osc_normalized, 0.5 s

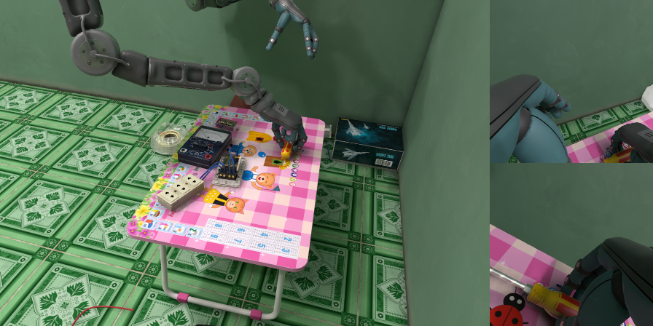R 526 -48 319, 13 7 -99, 98 15 14, 21, tips 15 28 124, 25 64 126, 6 65 125, -10 43 56. L 450 86 531, 7 -52 -85, -99 -12 -1, 96, tips 15 12 123, 21 -106 124, 4 -106 125, -13 -107 122. Base. Camera 812 -887 924, -36 71 -61, 88 47 3

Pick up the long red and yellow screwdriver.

[-0.009, -0.003, -0.015, 0.040, -0.248, 0.002, 0.83, -0.020, -0.162, 0.060, 0.014, 0.087, 0.031, 0.004, 0.067, 0.029, 0.000, 0.000, 0.000, 0.000, 0.000, 0.000, 0.000, 0.000, 0.000, -1.00, 0.000, 0.000, 0.000, 0.000, 0.000, 0.000, 0.000, 0.000, 0.000, 0.000, 0.000, 0.000, 0.000, 0.000, 0.000]
